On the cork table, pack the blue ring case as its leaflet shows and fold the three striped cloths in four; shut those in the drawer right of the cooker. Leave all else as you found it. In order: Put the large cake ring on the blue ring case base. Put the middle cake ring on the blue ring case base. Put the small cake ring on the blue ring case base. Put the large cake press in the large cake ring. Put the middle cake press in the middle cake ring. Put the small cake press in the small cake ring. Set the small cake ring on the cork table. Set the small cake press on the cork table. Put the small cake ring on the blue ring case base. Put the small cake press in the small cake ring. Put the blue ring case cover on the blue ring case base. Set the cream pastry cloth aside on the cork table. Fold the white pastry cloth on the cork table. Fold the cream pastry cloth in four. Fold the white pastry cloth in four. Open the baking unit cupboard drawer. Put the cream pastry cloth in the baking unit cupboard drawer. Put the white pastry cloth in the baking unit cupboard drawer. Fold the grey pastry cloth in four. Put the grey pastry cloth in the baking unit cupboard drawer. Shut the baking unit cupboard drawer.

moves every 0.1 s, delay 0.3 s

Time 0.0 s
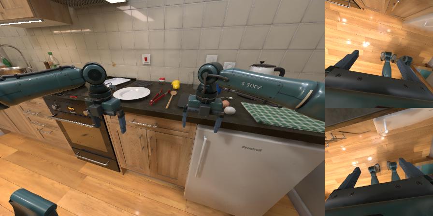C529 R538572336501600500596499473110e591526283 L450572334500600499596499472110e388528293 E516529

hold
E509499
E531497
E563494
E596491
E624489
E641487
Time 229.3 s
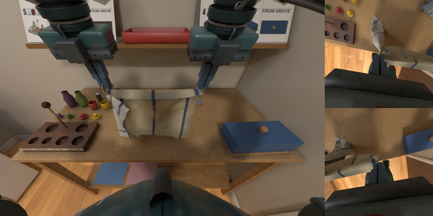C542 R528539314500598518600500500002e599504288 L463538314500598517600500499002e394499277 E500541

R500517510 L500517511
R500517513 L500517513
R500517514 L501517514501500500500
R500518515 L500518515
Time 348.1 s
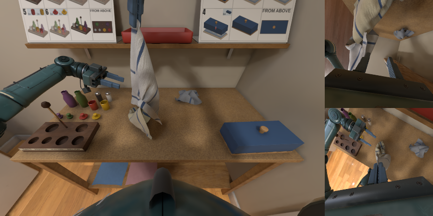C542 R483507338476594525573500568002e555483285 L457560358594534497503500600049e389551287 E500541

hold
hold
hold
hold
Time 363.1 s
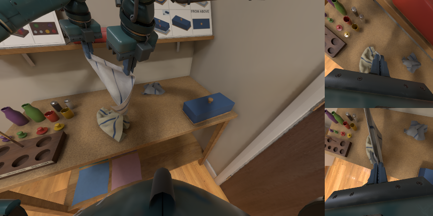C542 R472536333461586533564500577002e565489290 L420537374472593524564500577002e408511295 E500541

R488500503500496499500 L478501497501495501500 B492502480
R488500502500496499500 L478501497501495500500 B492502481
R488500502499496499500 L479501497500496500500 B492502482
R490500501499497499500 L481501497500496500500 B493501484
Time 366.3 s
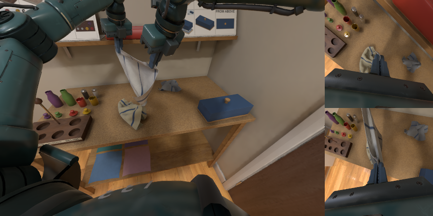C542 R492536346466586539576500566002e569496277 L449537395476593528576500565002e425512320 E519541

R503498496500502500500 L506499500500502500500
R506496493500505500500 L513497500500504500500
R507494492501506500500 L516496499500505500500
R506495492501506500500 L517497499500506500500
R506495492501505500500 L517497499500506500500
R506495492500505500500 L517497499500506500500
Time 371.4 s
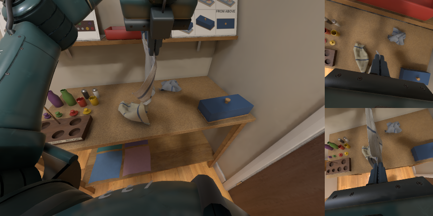C542 R493519325487579560598500522002e566474254 L480520389493593537598500519002e439504320 E519541

R481493495 L481493497e486497495
R482493495 L481494497
R483494496 L482494498
R488496497 L488496499
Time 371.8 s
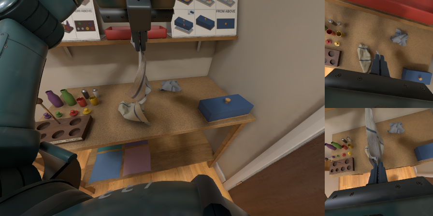C542 R485516323487579560598500522002e559474254 L473517388493593537598500519002e432503318 E519541

hold
hold
L499500501
hold
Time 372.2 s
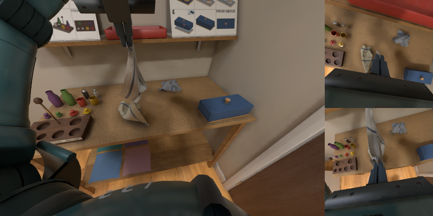C542 R480514322487579560597499522002e555474254 L467515386493593537598500519002e429503317 E519541

R500499499e499497497 L499499501
R500496499e499493497 L499495501e499495500
R500490499e499489499 L499490500e499489500
R500483499e500484500 L499484500e499483500
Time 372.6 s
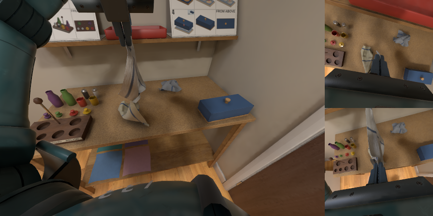C542 R480514322487579560597500522002e555474254 L467515386493593537598500519002e429503317 E519541

R500477499e500480500 L499478501e501479500
R500473499e499479500 L500473501e504476500
R500476499e499479500 L500475501e502478500
R499479499e500479500 L499479501e500479500
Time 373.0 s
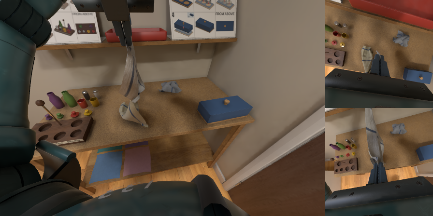C542 R480514322487579560597500522002e554473253 L467515386493593537598500519002e429502316 E519541

R499480499e500479501 L499481501e499480500
R499479499e500479501 L499480501e499479500
R500478499e500479500 L499479501e499479500
R500478499e500479500 L499479501e499479500
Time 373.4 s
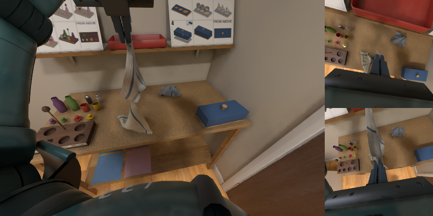C542 R480512322487579560597500522002e554473253 L467513386493593537598500519002e430502316 E519541

R500479499e500479500 L499479501e499479500
R500480499e500479500 L499480501e499480500
R500481499e500480500 L499481501e498480500
R500480499e500480500 L499481501e498480500
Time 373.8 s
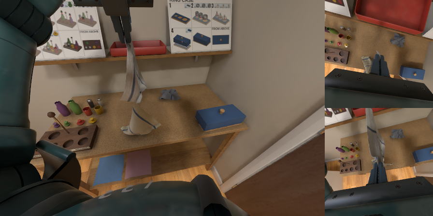C542 R480512322487579560597499522002e554473254 L467513386493593537598500519002e430502316 E519541

R500479499e500480501 L499480501e499480500
R500479499e500480501 L499480501e499480500
R500481499e500480500 L499482501e498481500
R500485499e500480500 L499486501e495483501
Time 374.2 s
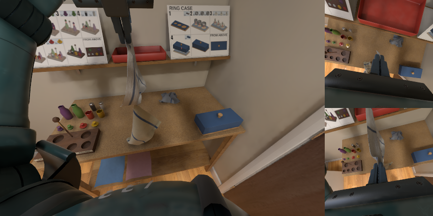C542 R480512322487579560597499522002e554472253 L467514386493593537598500519002e430500316 E519541

R499491499e500486501 L499492501e495489501
Re500494501
hold
L499500501
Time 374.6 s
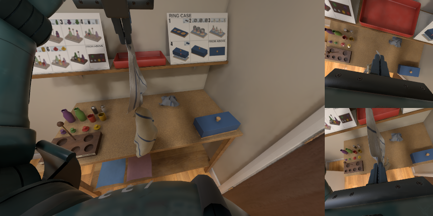C542 R480513322487579560597500522002e554473254 L467515386493593537598500519002e430502316 E519541

hold
hold
hold
hold
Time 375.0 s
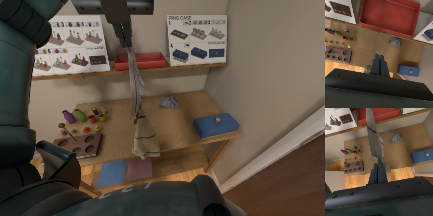C542 R480514322487579560597500522002e554473254 L467516386493593536598500519002e429503317 E519541

hold
hold
hold
hold
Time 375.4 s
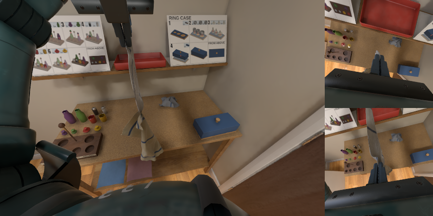C542 R480514322487579560597500522002e554473254 L467516386493593537598500519002e429503317 E519541

hold
hold
hold
hold
